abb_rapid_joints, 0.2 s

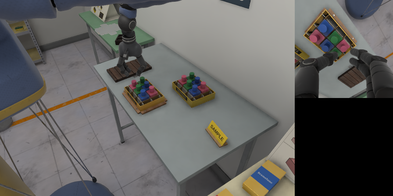R joints 86 27 -109 117 -68 -15 58, 597 -25 148, 4 9 -100, -49 87 6, 33, tips 0 -28 177, 15 27 178, -15 27 178. Torso joints 881. Base. Camera 39 -762 748, 50 58 -65, 71 -70 -8
MoveAbsJ [85.8,27.3,-109.0,117.2,-67.5,-14.9,58.3], vmax, fine, tool0;
g_MoveTo 32.9;
Set_thumb [0.0,-28.3,176.9];
Set_index [15.2,26.8,177.8];
Set_middle [-15.2,27.4,178.1];
Set_torso [880.7];
Set_base [0.0,0.0,0.0];

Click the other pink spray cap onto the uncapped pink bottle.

MoveAbsJ [89.3,27.4,-107.4,119.1,-69.8,-11.2,60.6], vmax, fine, tool0;
Set_thumb [0.0,-28.2,176.9];
Set_index [15.2,26.9,178.6];
Set_middle [-15.2,27.4,178.2];
Set_torso [877.3];
